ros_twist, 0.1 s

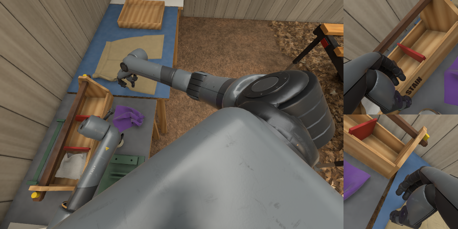R 670 -131 117, -2 -2 -100, 70 72 -3, 34, tips 17 22 124, 26 72 125, 6 72 125, -13 40 67. L 487 123 143, 1 -1 -100, -83 -56 0, 33, tips 17 -23 124, 26 -72 125, 6 -72 124, -13 -40 67. Base. Head -36 64. Camera 100 -36 782, 35 -26 -90, -58 -81 0

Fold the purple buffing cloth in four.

right_twist: {linear: {x: 0.000, y: 0.000, z: 0.000}, angular: {x: 0.00, y: 0.00, z: 0.00}}
right_gripper: {position: 0.034}
right_thumb: {thumb_x: 0.000, thumb_y: 0.000, thumb_z: 0.000}
right_index: {index_x: 0.000, index_y: 0.000, index_z: 0.000}
right_middle: {middle_x: 0.000, middle_y: 0.000, middle_z: 0.000}
right_ring: {ring_x: 0.000, ring_y: 0.000, ring_z: 0.000}
left_twist: {linear: {x: 0.036, y: -0.081, z: -0.051}, angular: {x: -0.03, y: 0.04, z: 0.70}}
left_gripper: {position: 0.034}
left_thumb: {thumb_x: 0.000, thumb_y: 0.000, thumb_z: 0.000}
left_index: {index_x: 0.000, index_y: 0.000, index_z: 0.000}
left_middle: {middle_x: 0.000, middle_y: 0.000, middle_z: 0.000}
left_ring: {ring_x: 0.000, ring_y: 0.000, ring_z: 0.000}
cmd_vel: {linear: {x: 0.000, y: 0.000}, angular: {z: 0.00}}
head: {pan: 0.00, tilt: 0.00}
